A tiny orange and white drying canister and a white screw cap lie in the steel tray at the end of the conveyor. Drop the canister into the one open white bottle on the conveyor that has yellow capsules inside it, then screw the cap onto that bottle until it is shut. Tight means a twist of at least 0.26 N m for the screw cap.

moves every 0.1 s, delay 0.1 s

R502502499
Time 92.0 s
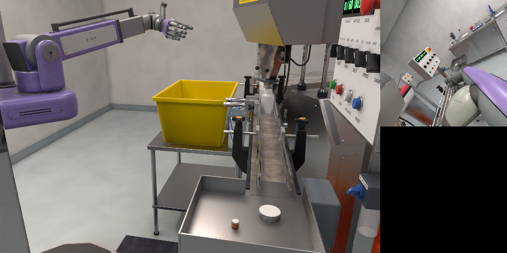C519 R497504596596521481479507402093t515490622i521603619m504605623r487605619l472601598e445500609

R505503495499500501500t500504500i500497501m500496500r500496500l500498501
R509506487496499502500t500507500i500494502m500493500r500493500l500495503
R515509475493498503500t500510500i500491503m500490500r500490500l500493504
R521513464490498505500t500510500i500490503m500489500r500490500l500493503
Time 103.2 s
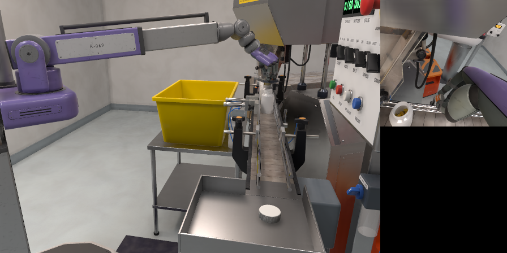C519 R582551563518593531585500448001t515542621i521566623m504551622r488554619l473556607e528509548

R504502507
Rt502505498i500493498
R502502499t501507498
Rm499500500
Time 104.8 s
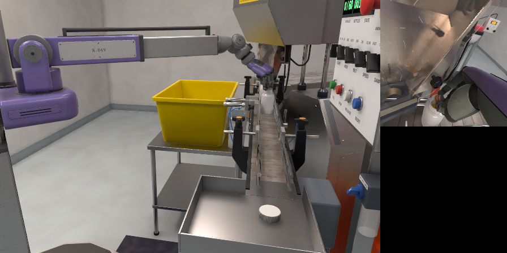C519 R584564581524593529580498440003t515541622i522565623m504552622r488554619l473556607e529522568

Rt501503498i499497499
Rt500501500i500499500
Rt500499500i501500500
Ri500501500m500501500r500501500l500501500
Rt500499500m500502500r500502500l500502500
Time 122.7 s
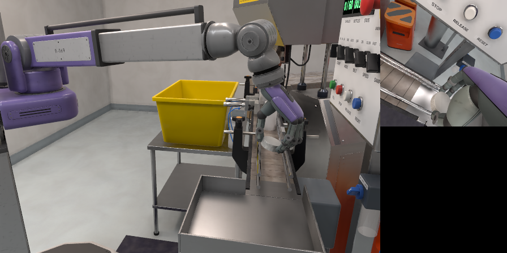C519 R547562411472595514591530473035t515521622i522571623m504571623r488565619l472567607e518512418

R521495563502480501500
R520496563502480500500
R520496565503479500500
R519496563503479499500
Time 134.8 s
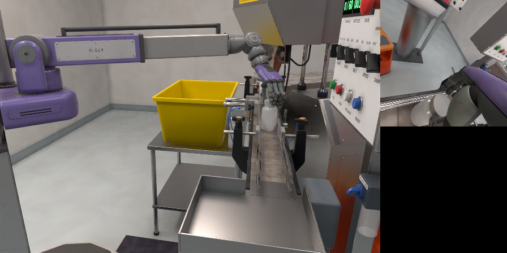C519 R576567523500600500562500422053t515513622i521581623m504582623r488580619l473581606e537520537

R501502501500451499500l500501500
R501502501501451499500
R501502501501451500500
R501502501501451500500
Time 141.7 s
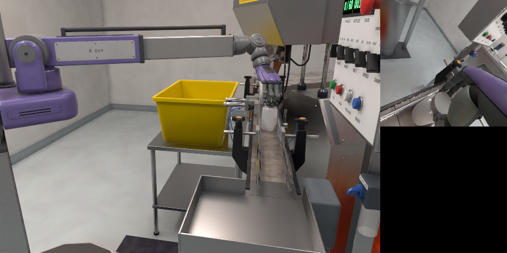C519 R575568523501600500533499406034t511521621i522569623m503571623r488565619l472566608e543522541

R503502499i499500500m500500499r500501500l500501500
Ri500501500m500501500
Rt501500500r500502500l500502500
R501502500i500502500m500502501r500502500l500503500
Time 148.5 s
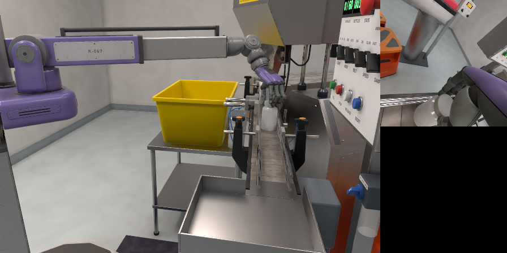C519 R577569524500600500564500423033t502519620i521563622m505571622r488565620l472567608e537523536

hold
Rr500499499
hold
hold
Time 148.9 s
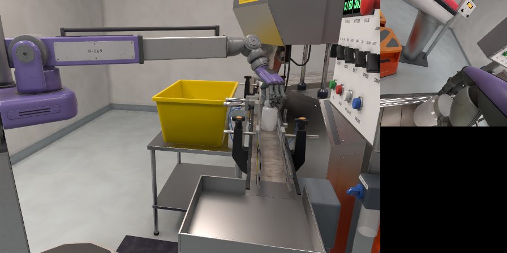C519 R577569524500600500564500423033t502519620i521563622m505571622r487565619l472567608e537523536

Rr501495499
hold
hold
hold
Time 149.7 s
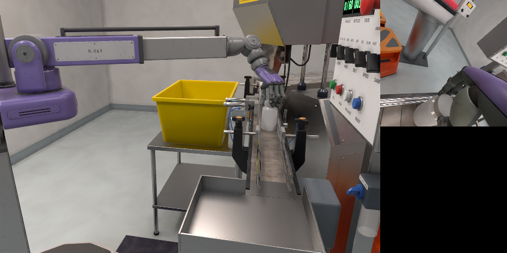C519 R577569524500600500564500423033t502519620i521563622m505571622r487564619l472567608e537523536

hold
hold
Rr500497499
hold
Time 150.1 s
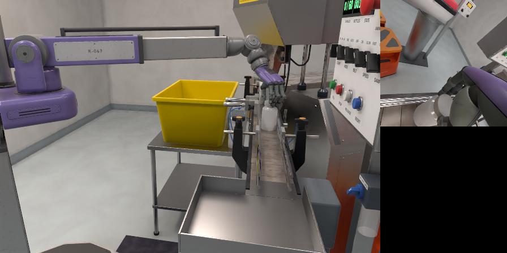C519 R577569524500600500564500423033t502519620i521563622m505570622r488564619l472567608e537523536

hold
hold
hold
hold
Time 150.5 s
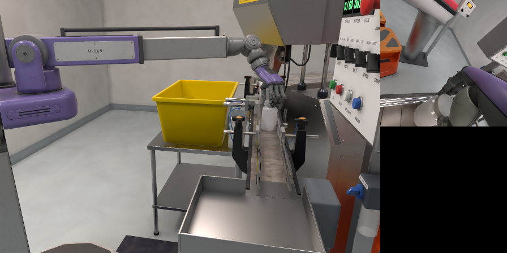C519 R577569524500600500564500423033t502519620i521563622m505571622r487564619l472567608e537523536

hold
hold
hold
hold
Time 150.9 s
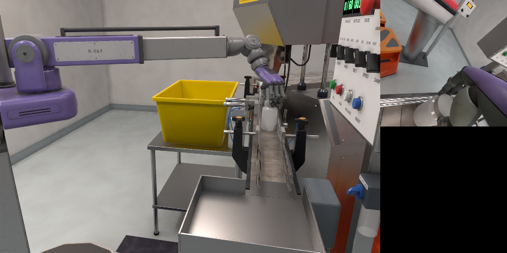C519 R577569524500600500564500423033t502519620i521563622m505571622r487564619l472567608e537523536

hold
hold
hold
hold
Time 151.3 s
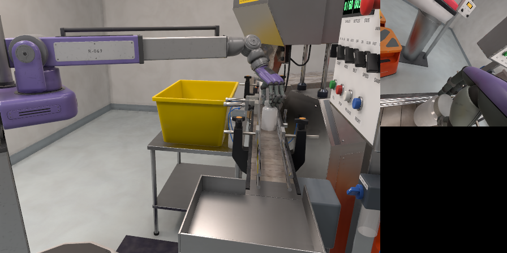C519 R577569524500600500564500423033t502519620i521563622m505571622r487564619l472567608e537523536

hold
hold
hold
hold
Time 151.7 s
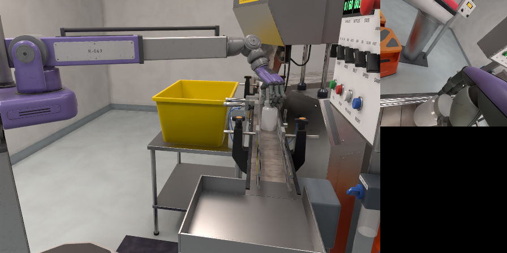C519 R577569524500600500564500423033t502519620i521563622m505571622r487564619l472567608e537523536

hold
hold
hold
hold
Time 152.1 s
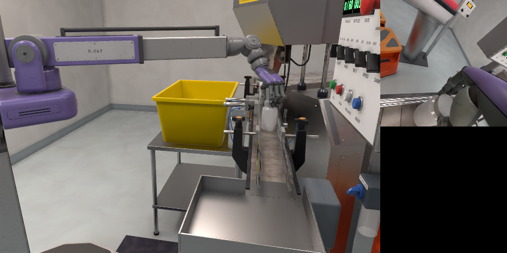C519 R577569524500600500564500423033t502519620i521563622m505571622r487564619l472567608e537523536

hold
hold
hold
hold
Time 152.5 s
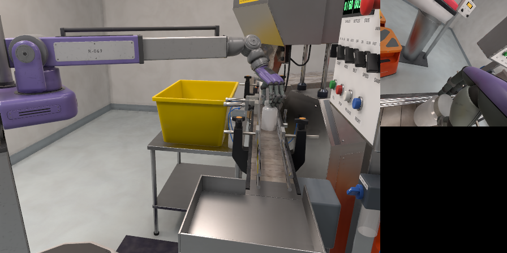C519 R577569524500600499564500423033t502519620i521563622m505571622r487564619l472567608e537523536

hold
hold
hold
hold
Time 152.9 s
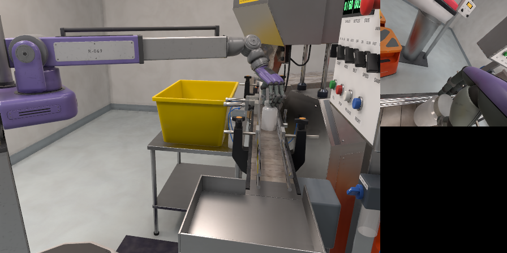C519 R577569524500600499564500423033t502519620i521563622m505571622r487564619l472567608e537523536

hold
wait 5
R503514497500504500500
R503515496500507500500
R503515496500509500500
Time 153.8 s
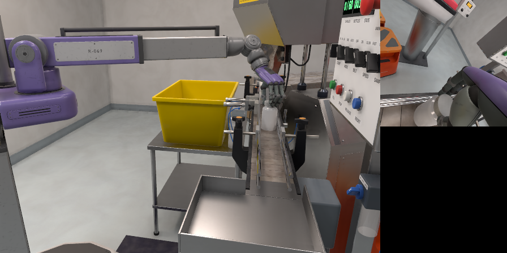C519 R577569524500600500563500422033t502519620i521563622m505571622r487564619l472567608e537523536

R502515496500510500500
R503515497500511500500
R503515497500511500500
R503515497500510500500
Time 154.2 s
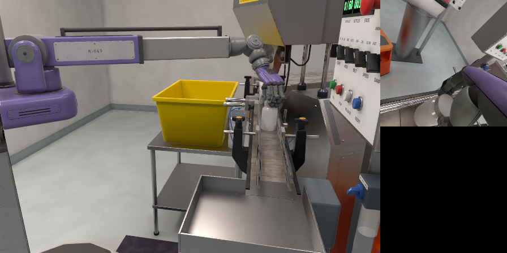C519 R577569523500600499553499415033t501519620i521563622m505571622r487565619l472567608e540523538

R502515497500508500500t518541485r501495499
R502515497
hold
hold
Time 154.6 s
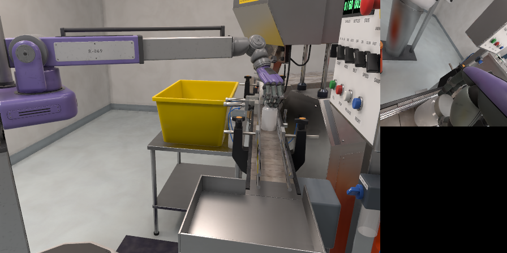C519 R577569523500600499544499410032t500519620i521563621m505571622r487565619l472567608e542523539

R502515498501501500500r500497499
hold
hold
R502515498500501500500r501495499
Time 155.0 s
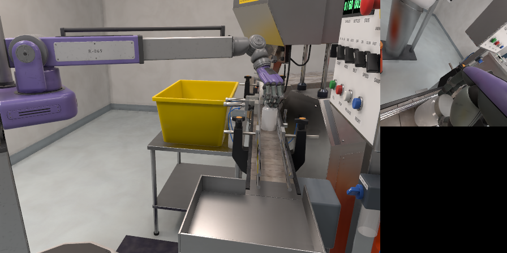C519 R577569523500600500543500410032t500519620i521563621m505571622r487565619l472567608e542523539

hold
hold
Rr501497499
hold
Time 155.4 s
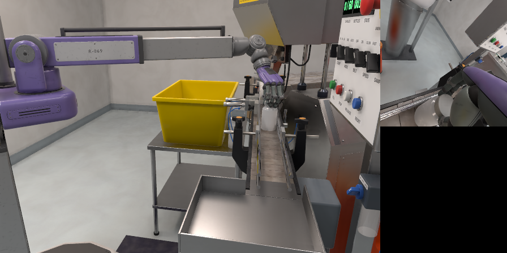C519 R577569523500600500543500410032t500519620i521563621m505571622r487565620l472567608e542523539

hold
Rr500495499
hold
hold
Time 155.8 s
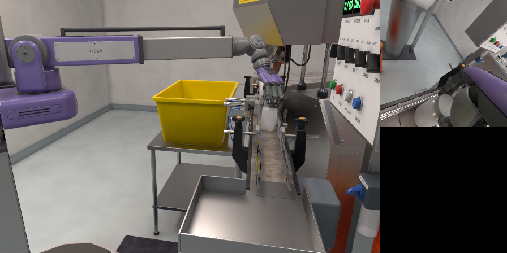C519 R577569523500600500543500410032t500519620i521563621m505571622r487565619l472567608e542523539

Rr501497499
hold
hold
Rr501495499
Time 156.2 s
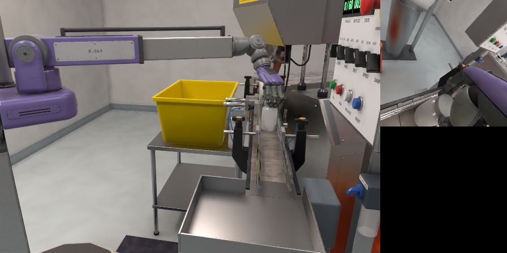C519 R577569523500600500543500410032t500519620i521563621m505571622r487565619l472567608e542523539

hold
hold
hold
Rr500497499
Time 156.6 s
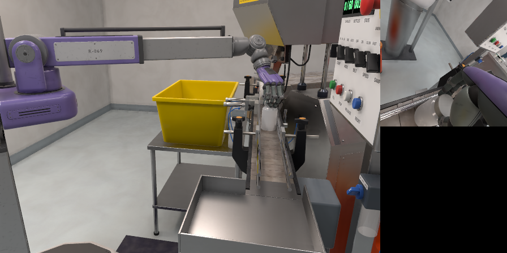C519 R577569523500600500543500410032t500519620i521563621m505571622r488565620l472567608e542523539

hold
hold
Rr501496499
hold
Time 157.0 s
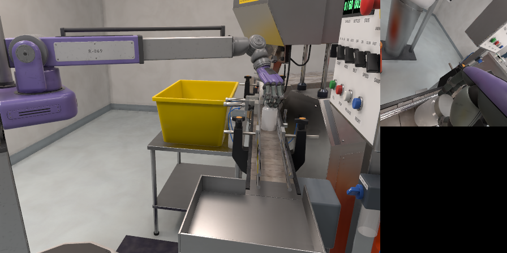C519 R577569523500600500543500410032t500519620i521563621m505571622r487565619l472567608e542523539

hold
hold
hold
hold
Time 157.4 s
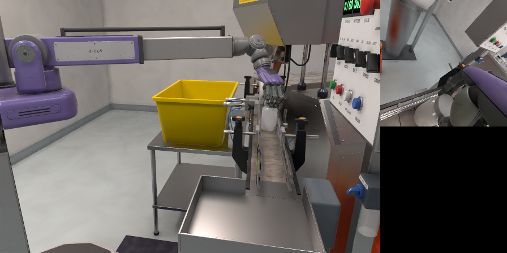C519 R577569523500600500543500410032t500519620i521563621m505571622r488565619l472567608e542523539

hold
hold
hold
hold
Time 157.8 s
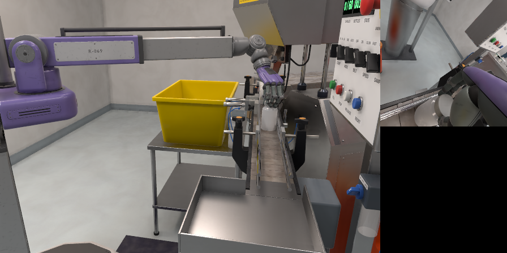C519 R577569523500600500543500410033t500519620i521563621m505571622r488565619l472567608e542523539

hold
hold
hold
hold
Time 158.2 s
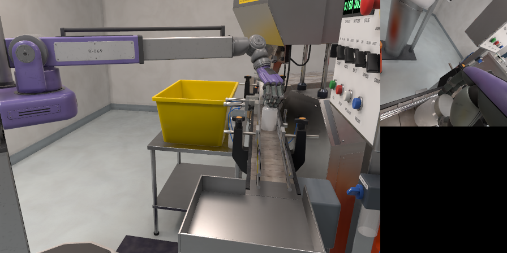C519 R577569523500600500543500410033t500519620i521563621m505571622r488565619l472567608e542523539

hold
R502508499t516538488i499486496m500490497
R502503499t508518497i500494499m500495499r500498499
R502502499t499500500i500499500m500500499r500500499
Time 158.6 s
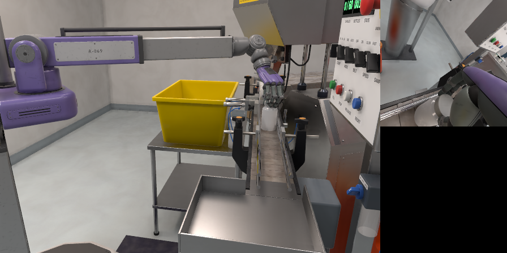C519 R577569523500600500543500410033t501519620i521563622m505571622r488565619l472567608e542523539

Rt499500500i500500499m500501500r500501500l500501500
Rt499500500r500501500
R500502500t501500499i500501500m500501500r500502500l500502500
R498499499t501499499i500502500m500502500r500503500l500503500
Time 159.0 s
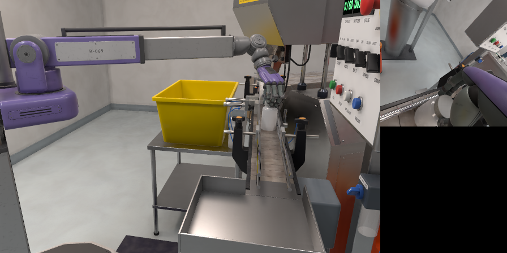C519 R577569523500600500543500410037t499516620i522564621m505572622r487566619l472567608e542522539

R496496498500497500500t503496500i500507501m500505500r500507500l500507500
R497497499500483500500t509494501i499514501m500509500r500512500l500511499
R499501500500466501500t511497502i499514501r500512500l500510499
R500503501500457501500t510500501l500508499
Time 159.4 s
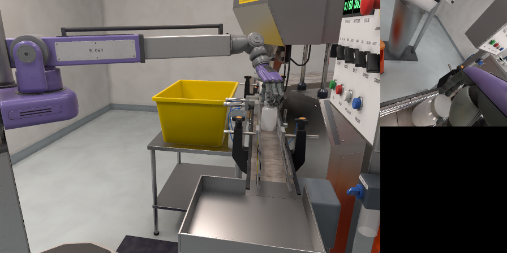C519 R576567523500600500551500414047t503513620i521572622m505578623r487573619l472575608e538520537

R501502501500455500500t506502501i500503500m499500500
R501502502501455499500
R501502502501454499500t502501500l500501500
R500502501500454500500t501501500
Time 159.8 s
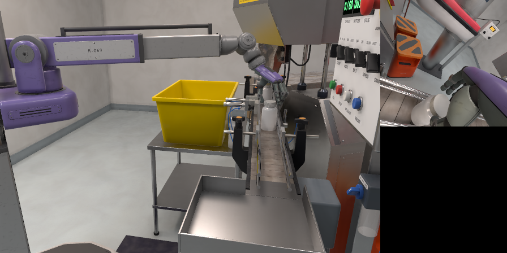C519 R575567523499600500591500458053t514513622i521581623m504581622r487581619l472582606e528520526

R500502500500455500500t501501500
R500502500501455500500
R501502500501458500500
R501502500501473500500
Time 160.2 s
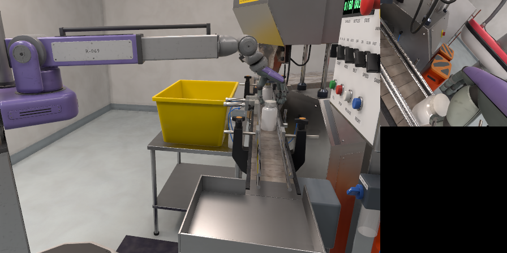C519 R575567524500600499598501521052t515514622i521580623m504581622r487581619l472583606e528520511

R502502500501489500500
hold
R502502499501500500500
hold
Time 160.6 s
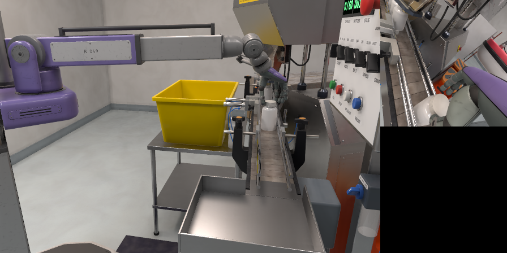C519 R575567524500600499590500544051t515514622i521580623m504581622r487581619l472583606e530520506

R501503500
hold
hold
hold
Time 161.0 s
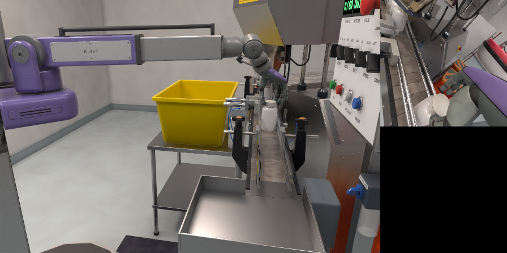C519 R574567524500600500590500544051t515514622i521580623m504581622r487581619l472583606e530521506

R501503500
hold
hold
hold
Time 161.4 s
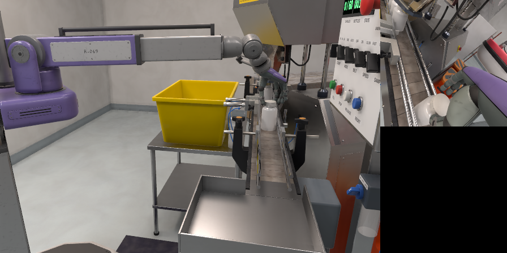C519 R574567524500600500590500544051t515514622i521580623m504581622r487581619l472583606e530521506

hold
hold
hold
hold
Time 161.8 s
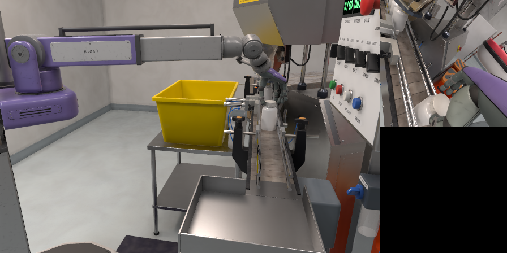C519 R574567524500600500590500544051t515514622i521580623m504581622r487581619l472583606e530521506

hold
hold
hold
Rt500503500i500495500m500497500r500497500l500497501
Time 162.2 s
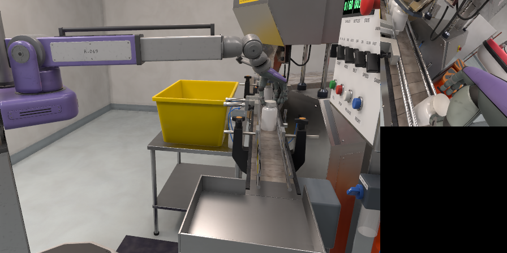C519 R574567524500600500590500544051t515514622i521580623m504581622r487581619l472583606e530521506

Rt500504500i500494500m500496500r500495500l500495501
Rm500496500r500495500
Rt500503500i500495500m500496500r500495500l500495501
Rm500496500r500495500l500495501
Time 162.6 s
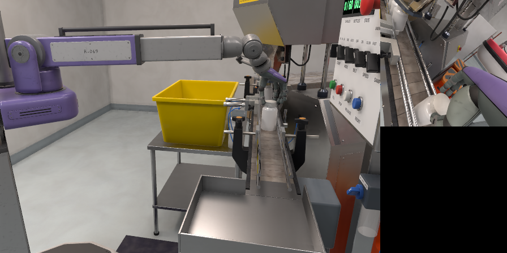C519 R574567524500600500590500544043t515517622i521575623m504577622r487576619l472578607e530521506

Rt500502500i500496500m500496500r500495500l500495500
Rt500498500i500496500m500496500r500495500l500495500
Ri500496500m500496500r500496500l500495500
Ri500501500m500496500r500496500l500493500
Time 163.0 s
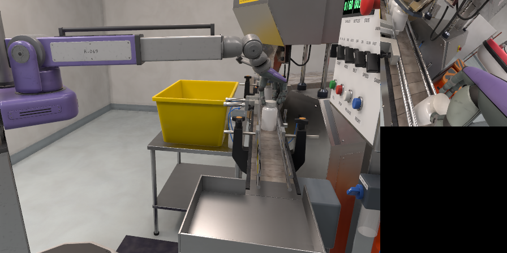C519 R574567524500600500590500544040t515517622i521570623m504572623r487570619l472571608e530521506

Rm500496500r500496500l500494500
Rt501510499i500496500m500499500l500499500
Rt502526494i500487498m501496499
Rt504539487i499479495m501491497
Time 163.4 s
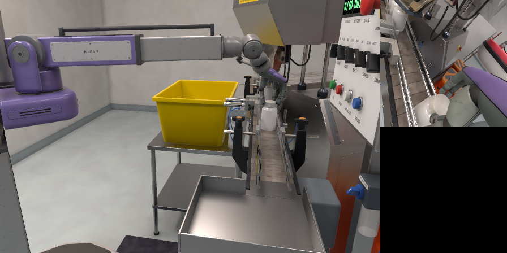C519 R574567524500600500590500544037t515518622i521569623m504571623r487566619l472566608e530521506

Rt504539484i499478493m501487495
R502505500t504539484i499475493m500483495r500499500l500499500
R502509500i499474492m500483494r500497500l500497500
R503513499500504500500t503538484
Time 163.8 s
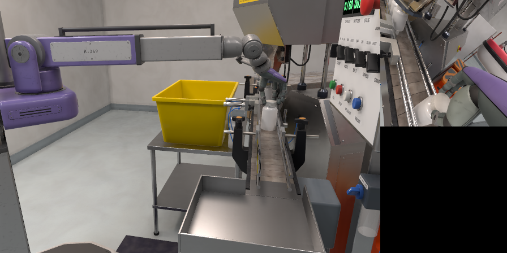C519 R574568524501600500590499544034t516521622i521569623m503571623r487564619l472566608e530521506

R507518499500511501500
R508520498500518501500t504540482i499476493m501486496
R508519498500523501500
R506519497499525501500
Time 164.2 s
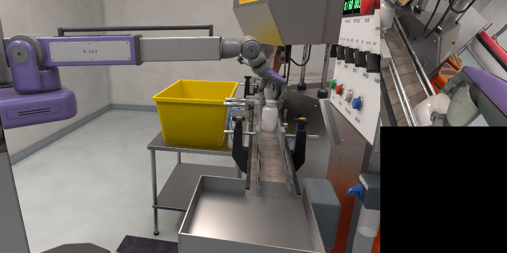C519 R575569524501600501596499528034t515519622i521567623m503569622r487563619l472564608e530522509

R505516497499525500500
R505515496499520500500
R505515496500512500500
hold
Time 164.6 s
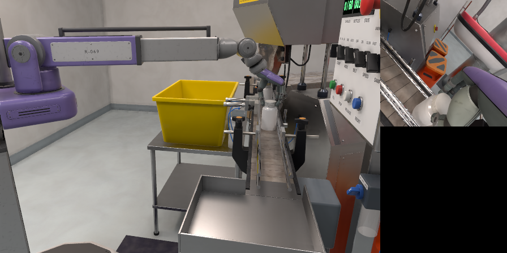C519 R576569525500600500600500499034t514517622i521565623m503568622r487563619l472564608e528523516

hold
hold
hold
hold
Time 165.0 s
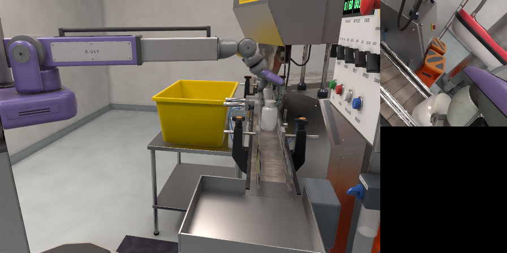C519 R576570524500600501600500497034t514517622i521565622m503567622r487563619l472564608e528523517

R503514496
R503514496
hold
hold
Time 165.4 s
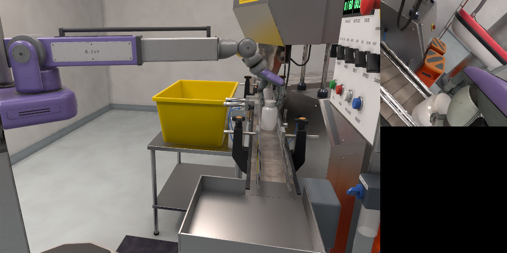C519 R576570524501600501600499497034t515517622i521565622m503567622r487563619l472564608e528523517

hold
R504514496499508500500
R504515495499516500500
R504515495499522501500
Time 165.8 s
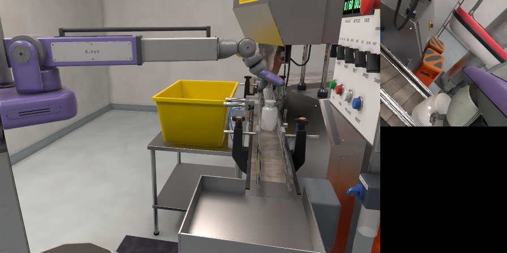C519 R576570524501600500600499490034t515517622i521565623m503567622r487563619l472564608e528523518

R504515495500523501500
R504515496500516500500
R503515496
R502503499500499500500
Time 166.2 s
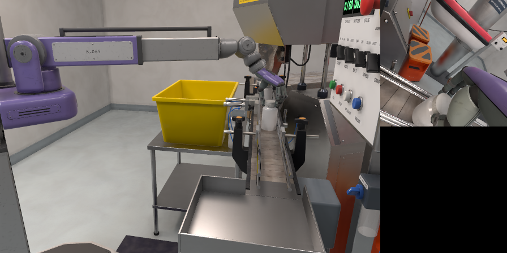C519 R577570524501600501594499467034t513517622i521564622m503567622r487563619l472564608e529523524

hold
hold
hold
R501504499
